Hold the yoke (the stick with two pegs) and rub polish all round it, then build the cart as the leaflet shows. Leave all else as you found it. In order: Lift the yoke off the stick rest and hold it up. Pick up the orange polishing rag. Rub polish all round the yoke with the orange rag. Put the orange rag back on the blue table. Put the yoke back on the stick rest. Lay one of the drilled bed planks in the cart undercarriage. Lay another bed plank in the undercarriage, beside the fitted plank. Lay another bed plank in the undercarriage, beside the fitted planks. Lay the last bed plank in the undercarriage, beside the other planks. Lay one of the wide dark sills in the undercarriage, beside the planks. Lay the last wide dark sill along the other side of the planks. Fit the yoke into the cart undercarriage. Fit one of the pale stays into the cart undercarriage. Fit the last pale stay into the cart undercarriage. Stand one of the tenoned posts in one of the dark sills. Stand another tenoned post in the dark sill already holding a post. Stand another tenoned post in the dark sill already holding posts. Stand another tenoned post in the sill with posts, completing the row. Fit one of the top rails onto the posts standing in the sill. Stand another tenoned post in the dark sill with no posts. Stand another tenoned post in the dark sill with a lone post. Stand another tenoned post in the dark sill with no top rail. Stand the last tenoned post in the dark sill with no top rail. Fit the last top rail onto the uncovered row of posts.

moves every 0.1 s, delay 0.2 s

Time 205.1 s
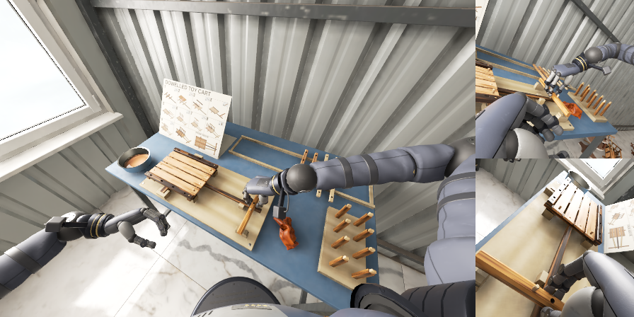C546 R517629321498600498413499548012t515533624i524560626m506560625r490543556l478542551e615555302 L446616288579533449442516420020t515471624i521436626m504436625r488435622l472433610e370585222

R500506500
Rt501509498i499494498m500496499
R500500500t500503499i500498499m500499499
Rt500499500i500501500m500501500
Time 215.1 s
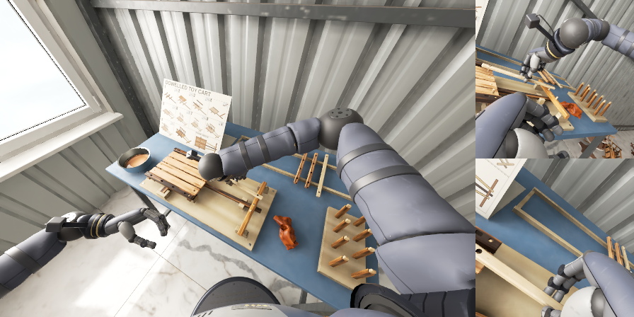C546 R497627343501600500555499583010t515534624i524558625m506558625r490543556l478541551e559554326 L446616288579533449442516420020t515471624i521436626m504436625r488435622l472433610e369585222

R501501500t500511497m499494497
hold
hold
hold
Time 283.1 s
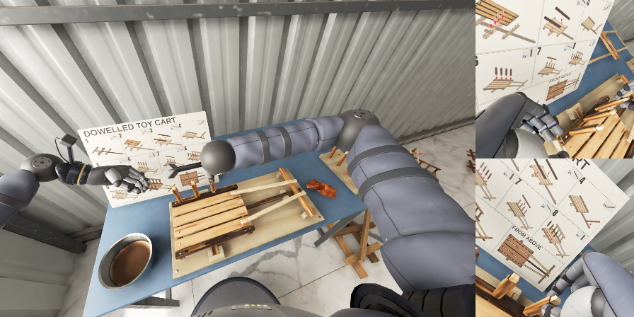C546 R480608333500600500468500595000t516536624i516556625m507545563r490543556l478541551e568555325 L426606323582541460481453414020t515471624i521436626m504436625r488435622l472433610e367579242

hold
R500503500
R500505500
R500504500
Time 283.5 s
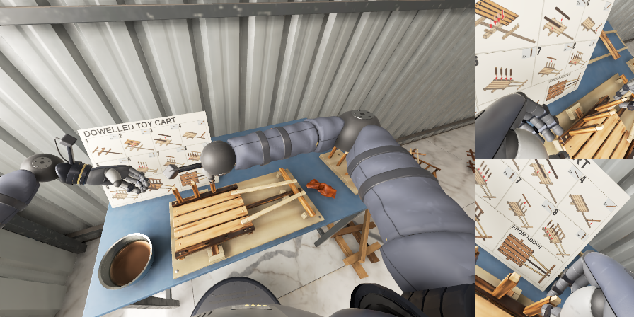C546 R480609333500600500468500595000t516536624i516556625m507545563r490543556l478541551e568555325 L426606323582541460481453414020t515471624i521436626m504436625r488435622l472433610e367579242

Rt501509497i501491497
Rt500503499i500497499
Rt500499500i500501500
Rt500498500i500502500
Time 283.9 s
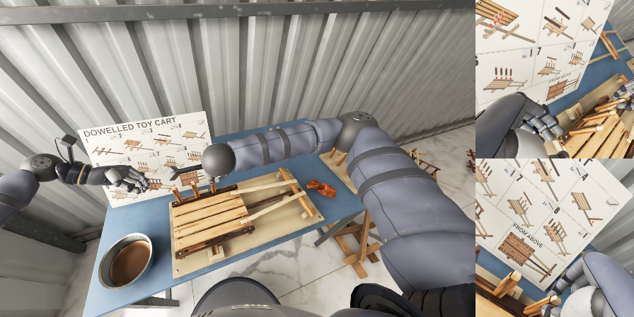C546 R480610333500600500468500595001t516535624i516557626m507545563r490543556l478541551e568556325 L426606323582541460481453414020t515471624i521436626m504436625r488435622l472433610e367579242

Rt500497500i500503500
Rt500496500i499504500
Rt500496500i499506500m500499505r500498504l500500503
Rm500499504l500499503
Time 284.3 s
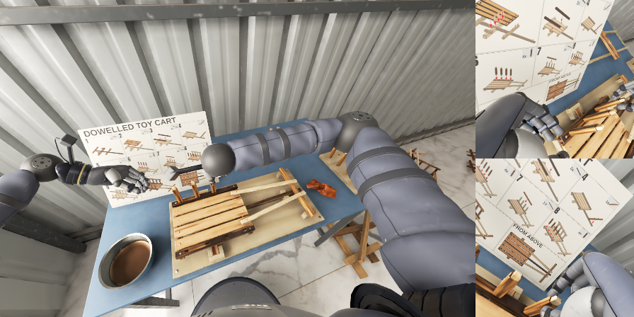C546 R480610333500600500468500595006t516531624i516561626m507545563r490543556l478541551e568556325 L426606323582541460481453414020t515471624i521436626m504436625r488435622l472433610e367579242

Rm500499507r500498507l501498505
Rm500500504r500500504l500499503
R500498500m500501504r500500504l500500502
R500489500m500500502l500500502
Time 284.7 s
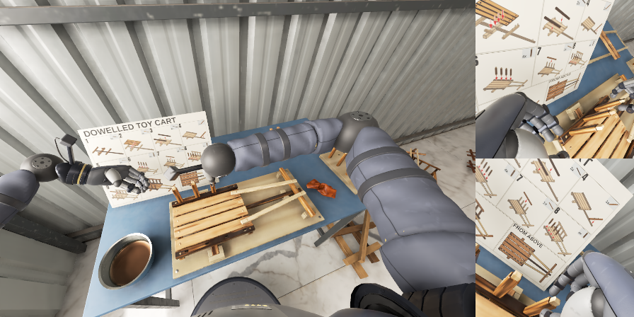C546 R480610333500600500468500595009t515530624i515564626m507544570r490541562l478540556e568556325 L426606323582541460481453414020t515471624i521436626m504436625r488435622l472433610e367579242

R502478500m499500502r500500502
R511471502m499500502
R522470505m500500502r500499501l500500502
R537480509500500501500m500500502e540486490
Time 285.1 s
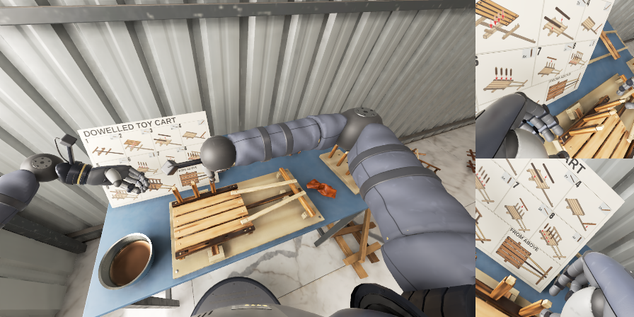C546 R483600333500600500468500595010t515530624i515565626m506544573r490541565l478540558e570552325 L426606323582541460481453414020t515471624i521436626m504436625r488435622l472433610e368579242

R549491512r500499501l501500501
R554497512499500501500
R553498512499500502500
R553500512e555503470
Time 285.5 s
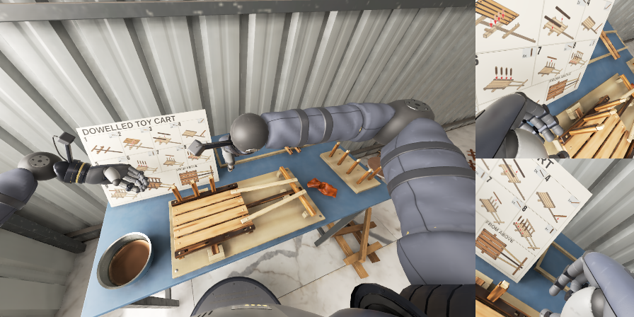C546 R501594337498600500468500595010t515529624i515565626m506544574r490540566l479540559e591547318 L426604322582541460481454414020t515471624i521436626m504436625r488435622l472433610e367578242

R553501511499500501500
R553502511499500501500
R553503511499500502500
R553501512
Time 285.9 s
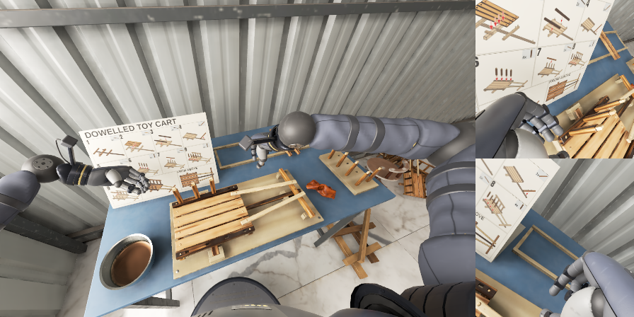C546 R527597343496600498468500595010t515529624i515565626m506544574r490540566l479540559e614552303 L426607323582541460481453414020t515471624i521436626m504436625r488435622l472433610e367579242

R554502511499500501500
R554502511499500501500
R553503511500500502500
R553503510500500502500
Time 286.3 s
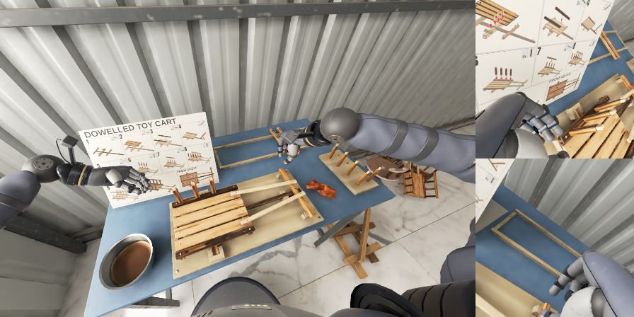C546 R550598348493600497468500595010t515529624i515565626m506544574r490540566l479540559e629553284 L426607323582541460481453414020t515471624i521436626m504436625r488435622l472433610e367579242

R554503510499500502500
R554504509
R553504509500500501500
R553504509500500501500
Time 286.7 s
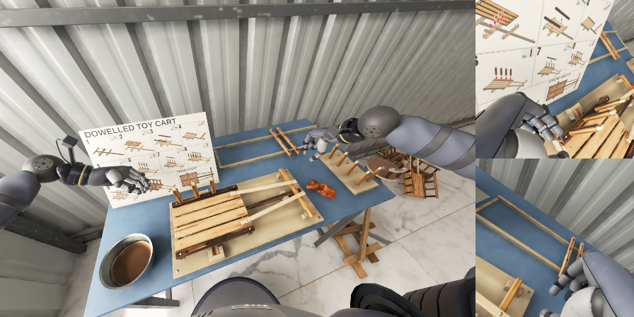C546 R574600352490599497468500595010t515529624i515565626m506544574r490540566l479540559e635554269 L426607323582541460481453414020t515471624i521436626m504436625r488435622l472433610e367579242

R554504508499500502500
R554504507
R554505507500500501500
R554505506500500501500
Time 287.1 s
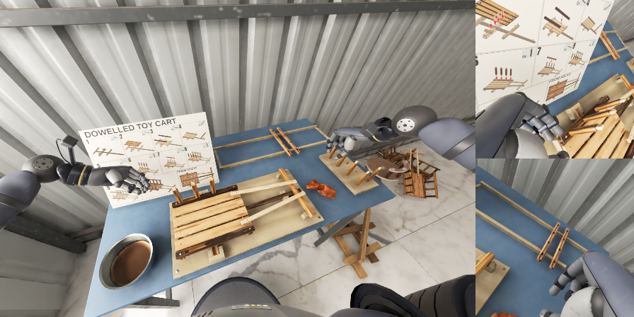C546 R594601355488599496468500595010t515529624i515565626m506544574r490540566l479540559e638553260 L426607323582541460481453414020t515471624i521436626m504436625r488435622l472433610e367579242

R554506505499500501500
R553507503499500501500
R553508501500500501500
R553509498500500501500
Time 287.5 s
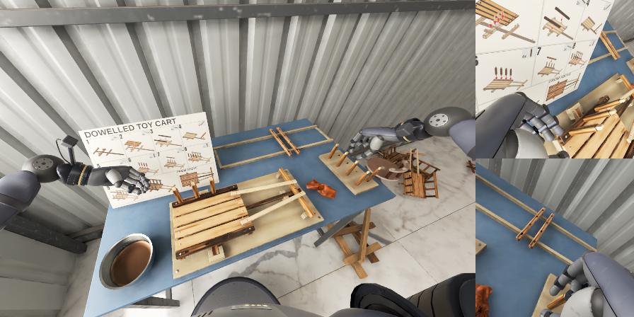C546 R618604357486599495468500595010t515529624i515565626m506544574r490540566l479540559e638553258 L426607323582541460481453414020t515471624i521436626m504436625r488435622l472433610e367579242

R550509494
R540509489499500501500
R528508487
R514505491
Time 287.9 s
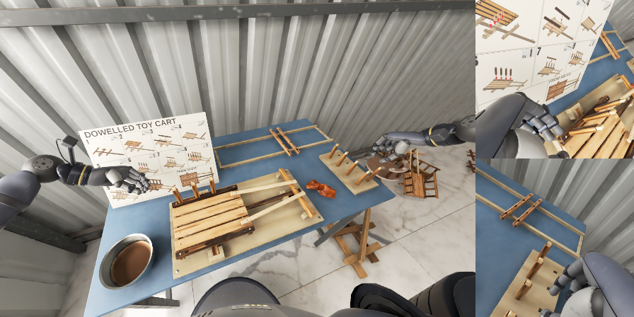C546 R639608354483598494468500595010t515529624i515565626m506544574r490540566l479540559e638554259 L426607322582541460481453414020t515471624i521436626m504436625r488435622l472433610e367579242

hold
R500500500
hold
R500502500
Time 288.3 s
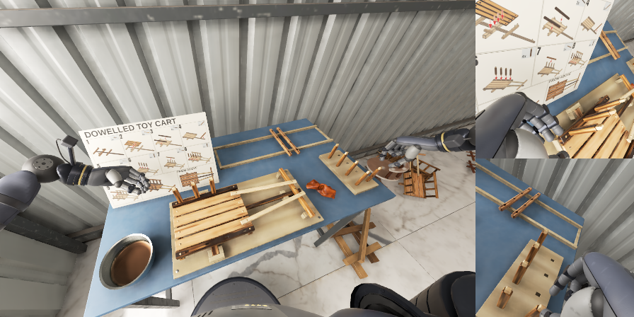C546 R643609352483598494468500595010t515529624i515565626m506544574r490540566l479540559e638553258 L426607323582541460481453414020t515471624i521436626m504436625r488435622l472433610e367579242

R500509500
R499517500
R499520500
R500519501
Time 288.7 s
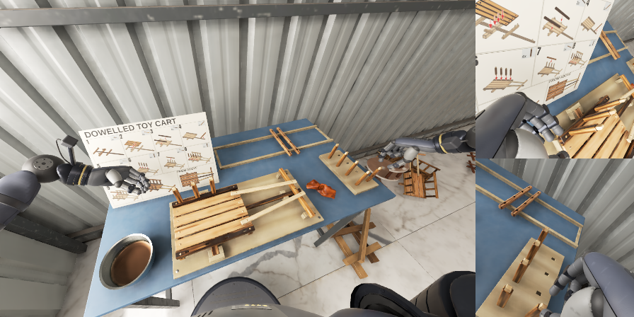C546 R642613352483598494468500595010t515529624i515565626m506544574r490540566l479540559e638554259 L426607323582541460481453414020t515471624i521436626m504436625r488435622l472433610e367579242

R500517500
R500515500
R500510500
hold
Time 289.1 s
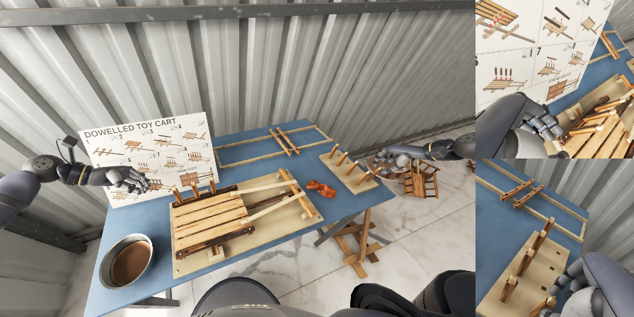C546 R642621352484598494468500595010t515529624i515565626m506544574r490540566l479540559e638555260 L426607323582541460481453414020t515471624i521436626m504436625r488435622l472433610e367579242

hold
Rt499504500i500495500
Ri501494500
Rt500504500i501494500
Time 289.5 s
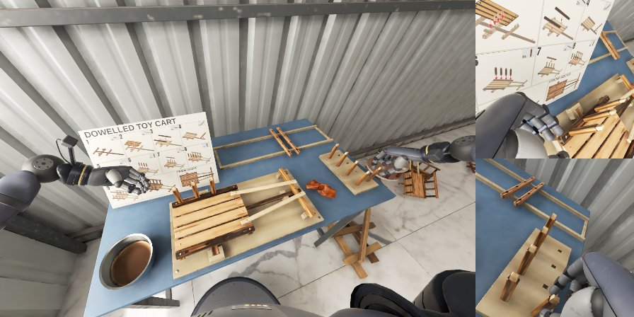C546 R642622352484598494468500595008t515530624i515563626m506544574r490540566l479540559e638555260 L426607323582541460481453414020t515471624i521436626m504436625r488435622l472433610e367579242

Rt500504500i501494500
Rt500504500i500494500
Rt500502500i500496500
Rt501504499i501495498
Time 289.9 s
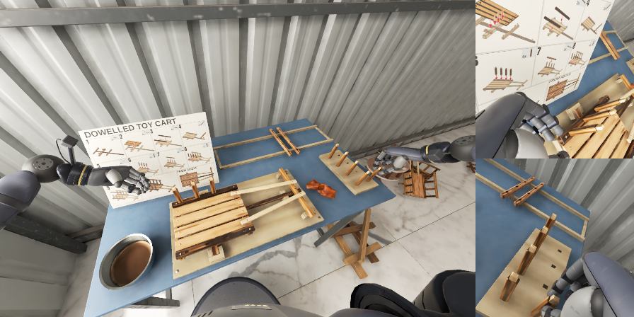C546 R642622352484598494468500595001t515534625i516557626m506544574r490540566l479540559e638555260 L426607323582541460481453414020t515471624i521436626m504436625r488435622l472433610e367579242

Rt501509497i502491496m500500497r500500498l500500498
R500500500t501513496i502488495r500500497
R500496500t501512496m500500497l500500497
R500492500t501512496i502487496m500500497r500500497
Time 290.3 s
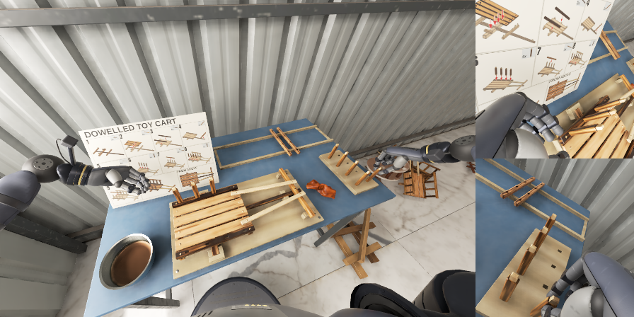C546 R642622352484598494468500595000t515535624i516556626m506544572r491540564l479540558e638555260 L426607323582541460481453414020t515471624i521436626m504436625r488435622l472433610e367579242

R500490500m500500497r500500497l501501498
R499486500i502487495m500500497r500500497l501501498
R496475503
R491465506t502512496m500500497r500500497l500500498
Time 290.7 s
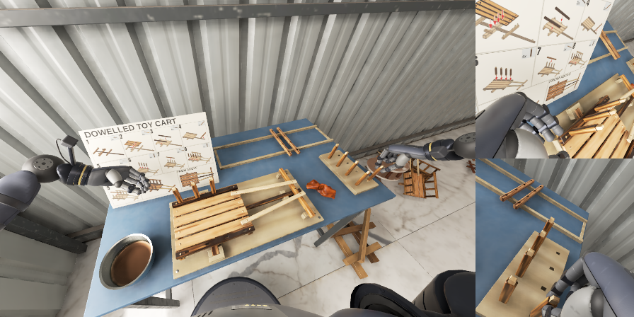C546 R642617352484598494468500595000t514535624i516555626m506544568r491540561l479540555e638554259 L426607323582541460481453414020t515471624i521436626m504436625r488435622l472433610e367579242

R484458510
R476456511m500500497r499501498l500500498
R466460509
R459467506m500501498r499501499l500501499
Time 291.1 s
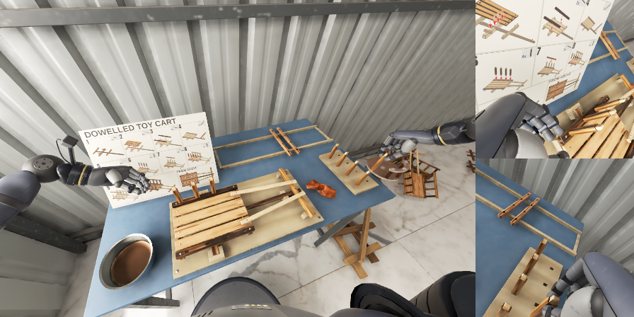C546 R634598356484598494468500595000t514535624i516555626m506544565r490540558l479541552e638553260 L426607323582541460481453414020t515471624i521436626m504436625r488435622l472433610e367579242

R454474502
R450480500r500501499l500501499
R448486498
R447490497
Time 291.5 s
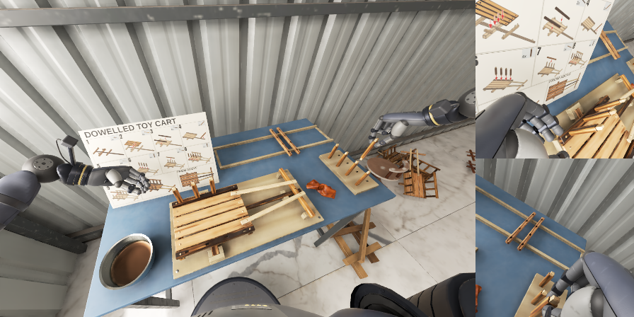C546 R613587357484599494468500595000t514535624i516555626m506545563r490541557l478542551e638552260 L426607323582541460481453414020t515471624i521436626m504436625r488435622l472433610e367579242

R446493495m500500499r500502499
R446496494
R447499493
R447501492
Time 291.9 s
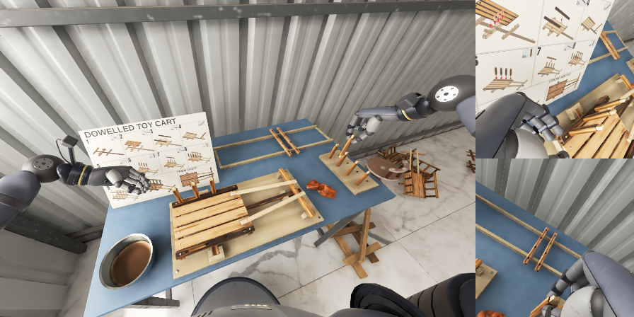C546 R592585356484599494468500595000t514535624i516555626m506545563r490543556l478542551e637553263 L426607323582541460481453414020t515471624i521436626m504436625r488435622l472433610e367579242

R447503492e495499516 Le500500500
R447504491
R447505491
R447508491
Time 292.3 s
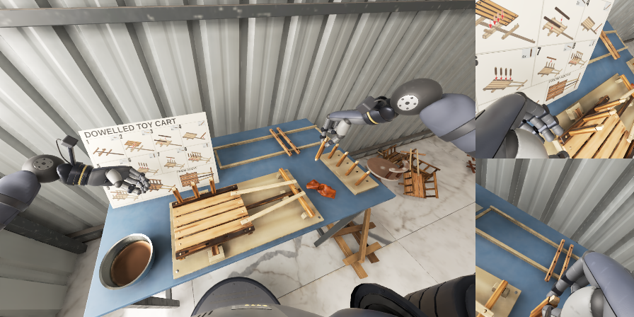C546 R566586352484599494468500595000t514535624i516555626m506545563r490543556l478542551e635553271 L426607323582541460481453414020t515471624i521436626m504436625r488435622l472433610e367579242

R447508491
R448509490
R448510489e479502535
R448511489e476502536
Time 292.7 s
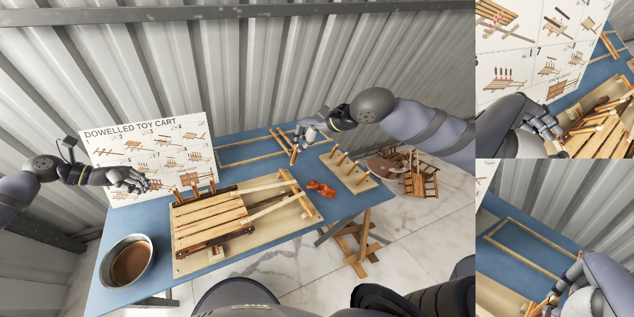C546 R543590348484598494468501595000t514535624i516555626m506545563r490543556l478542551e629555284 L426607323582541460481453414020t515471624i521436626m504436625r488435622l472433610e367579242

R448511489e472504537
R449513489
R449514489
R449515489
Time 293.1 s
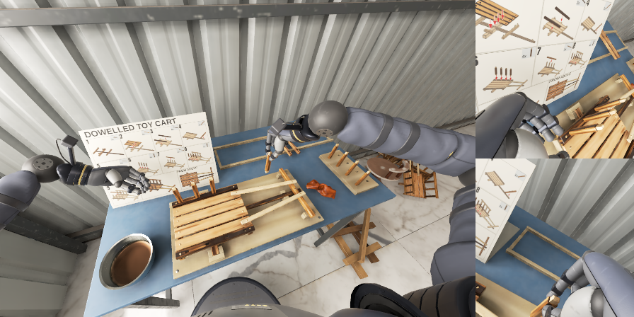C546 R523594344484598494468501595000t514535624i516555626m506545563r490543556l478542551e617556300 L426607323582541460481453414020t515471624i521436626m504436625r488435622l472433610e367579242

R451516489
R454517489e457508527
R462516491
R473514494501500501500
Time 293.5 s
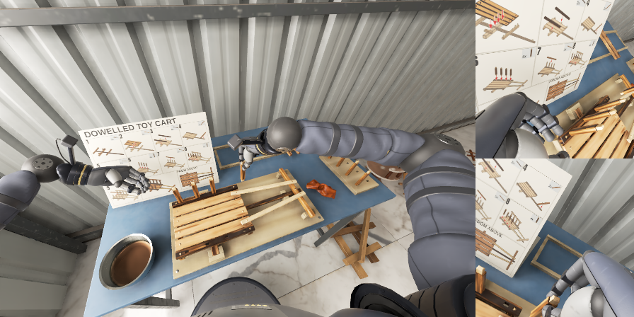C546 R499602338484599494468501595000t514535624i516555626m506545563r490543556l478542551e599561314 L426607322582541460481453414020t515471624i521436626m504436625r488435622l472433610e367579242

R487509496
R497502498
hold
R500500500t503512496i502488496
